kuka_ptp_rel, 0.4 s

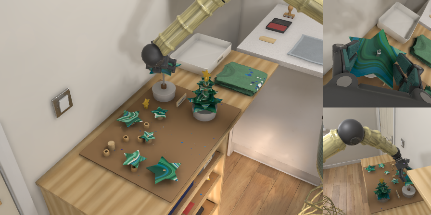R joints 116 0 30 79 97 73 134, 902 -119 187, 27 -66 -70, -93 -38 0, 87. Torso joints 804. Camera 98 1034 1151, 44 -62 -65, -83 -56 -3

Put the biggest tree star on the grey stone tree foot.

PTP_REL {A1 -4.76, A2 -1.07, A3 -1.37, A4 -1.93, A5 -1.97, A6 -1.88, A7 2.71}
GRIP(82.9)
